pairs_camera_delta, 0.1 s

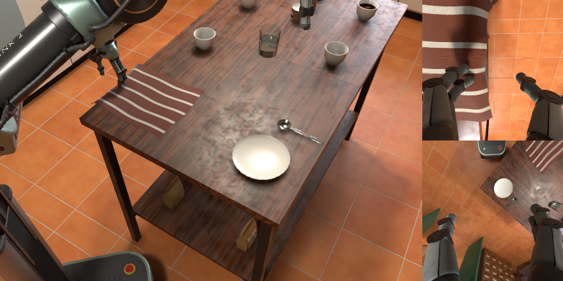R 138 -251 688, 1 65 76, -21 -74 64, 126, tips 0 -75 146, 12 74 147, -12 74 147. L -362 -233 1436, -3 72 69, -82 -42 40, 79, tips 0 51 145, 12 -49 147, -12 -41 147. Camera 951, -1 -65 -76

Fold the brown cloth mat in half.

R: position x=+0 y=+1 z=-2 | L: position x=-5 y=+18 z=-8 rotation rx=-4.1 ry=+4.6 rz=-3.8 grip=+4 thumb thumb_x=+0 thumb_y=+0 thumb_z=+0 index index_x=+0 index_y=+0 index_z=+0 middle middle_x=+0 middle_y=-8 middle_z=-1
